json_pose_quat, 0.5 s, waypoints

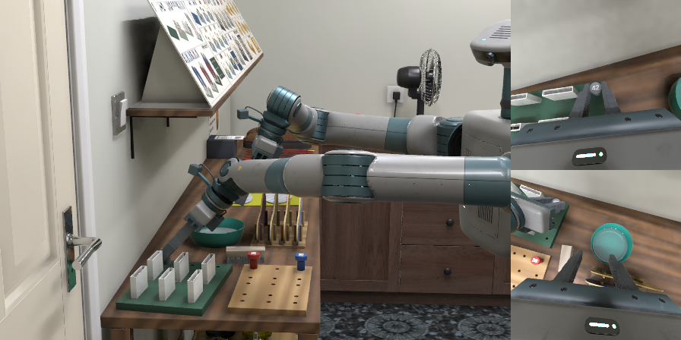R 634 -283 948, 42 -7 -91, -16 -99 0, 64. L 832 -158 855, 63 -25 -73, -38 -93 -1, 26. Base. Camera 931 1588 1446, -17 -96 -22, -98 18 -1
{"right": {"position": [0.634, -0.283, 0.948], "rotation": [0.017, 0.973, -0.078, 0.215], "gripper": 0.064}, "left": {"position": [0.832, -0.158, 0.855], "rotation": [0.066, 0.914, -0.182, 0.358], "gripper": 0.026}, "base": [0.000, 0.000, 0.000]}

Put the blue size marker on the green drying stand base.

{"left": {"position": [0.832, -0.158, 0.862], "gripper": 0.046}}
